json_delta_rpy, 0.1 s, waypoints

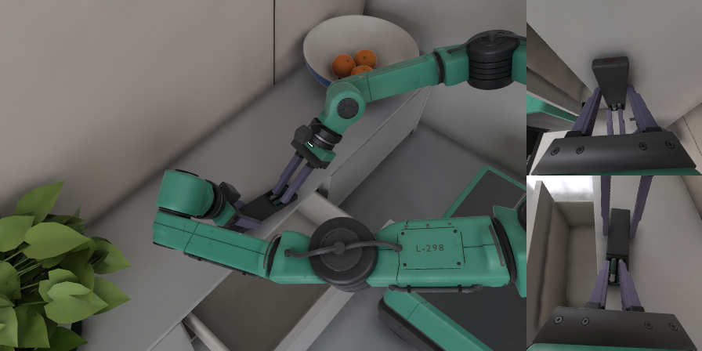R 491 210 289, 12 65 -75, 98 -18 0, 17. L 512 294 281, -9 -52 -85, 98 -18 0, 47. Camera 154 607 1069, 41 -42 -81, -73 -68 -2

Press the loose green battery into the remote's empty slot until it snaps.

{"right": {"position": {"x": -4.3, "y": 1.2, "z": 2.4}, "rotation": {"roll": -0.1, "pitch": 0.0, "yaw": 0.6}, "grip": 0.22}, "left": {"position": {"x": 0.7, "y": 0.1, "z": -0.1}, "rotation": {"roll": 0.5, "pitch": 0.0, "yaw": -0.1}, "grip": 0.46}}
